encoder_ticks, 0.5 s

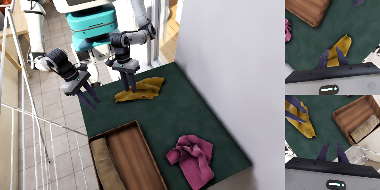R joints 38 18 -25 99 37 -99 -15, 558 -135 103, 35 25 -90, 74 -67 10, 34. L joints 42 4 -42 94 20 -109 -5, 526 52 77, 31 0 -95, -72 -65 -23, 33. Torso joints 378. Base. Camera 1050 -73 784, -54 19 -82, 38 93 -3
2480,2255,1761,3180,2471,919,1872,34,2530,2098,1575,3114,2280,812,1994,33,378,0,0,2048

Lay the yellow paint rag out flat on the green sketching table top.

2509,2223,1630,3187,2411,907,1811,34,2560,2202,1577,3105,2402,847,1733,33,378,0,0,2048
